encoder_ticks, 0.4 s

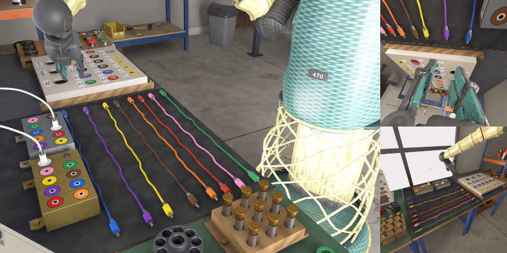R joints 142 37 14 92 -67 -91 -31, 690 -558 169, -37 -48 -79, 78 -62 1, 35. Torso joints 474. Base. Camera 1183 324 531, -66 -56 -51, -65 76 0
3667,2467,2203,3099,1289,1015,1695,35,474,0,0,2048

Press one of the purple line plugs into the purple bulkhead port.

3619,2415,2166,3173,1171,1040,1697,35,475,0,0,2048
